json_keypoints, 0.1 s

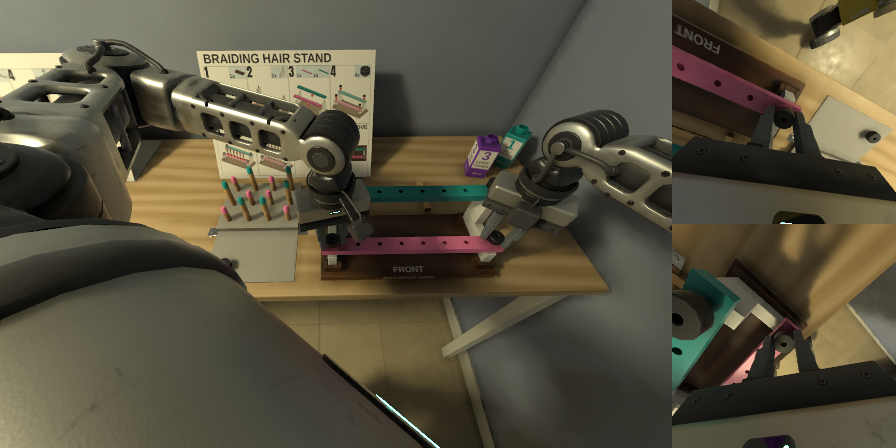R 499 -33 97, 0 0 -100, 7 -100 0, 27. L 308 210 97, 0 0 -100, -78 62 0, 27. Base. Head 37 53. Camera 100 45 492, 49 37 -79, 60 -80 0
{"right": {"points": [499.4, -33.7, 217.4, 497.4, -10.2, 97.5, 500.6, -56.8, 97.4]}, "left": {"points": [307.9, 210.3, 216.6, 289.4, 224.7, 96.6, 326.0, 195.7, 96.6]}, "base": [0.0, 0.0, 0.000], "head": [0.645, 0.918]}

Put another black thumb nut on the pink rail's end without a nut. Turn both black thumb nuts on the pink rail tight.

{"right": {"points": [499.3, -33.9, 217.7, 503.1, -24.4, 97.7, 495.0, -42.7, 97.7]}, "left": {"points": [306.9, 209.7, 216.6, 303.5, 219.3, 96.6, 311.7, 201.0, 96.6]}, "base": [0.0, 0.1, 0.000]}
